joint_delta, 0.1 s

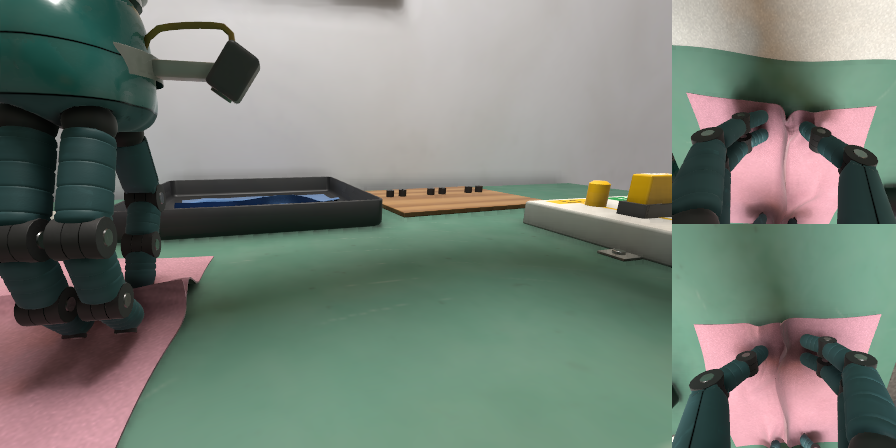R joints 138 35 -92 111 -75 72 104, 373 56 22, -1 1 -100, -100 5 1, 35, tips 0 -26 145, 12 26 147, -12 26 147. L joints 104 91 -67 137 -82 85 69, 381 244 22, 0 1 -100, 100 -3 0, 34, tips 0 26 145, 12 -25 147, -12 -25 147. Torso joints 331. Base. Head -14 14. Camera 179 -23 102, 94 -24 -25, -25 -97 0

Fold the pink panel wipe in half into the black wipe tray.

R495497495505491494507499t500500500i500500500m500500500 L491499496500489494500501t500500500i500501500m500500499 B500500500
